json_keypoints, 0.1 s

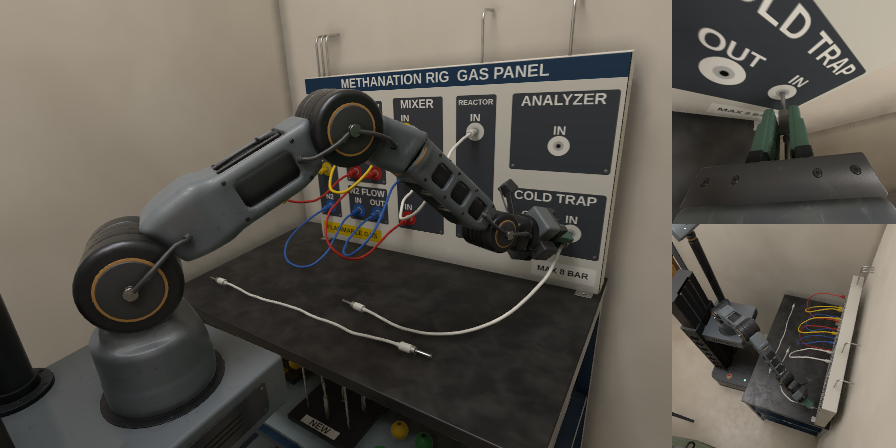R 686 -369 134, 83 -45 -33, -4 -64 77, 15. Base. Camera -157 -483 485, 74 57 -35, 58 -81 -10
{"arm": {"points": [587.0, -314.8, 174.1, 686.9, -358.1, 120.7, 685.5, -380.2, 147.2]}, "base": [0.0, 0.0, 0.000]}

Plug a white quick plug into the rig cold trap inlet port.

{"arm": {"points": [603.2, -315.8, 174.0, 702.8, -363.7, 126.2, 702.0, -376.5, 141.6]}, "base": [0.2, 0.0, 0.000]}
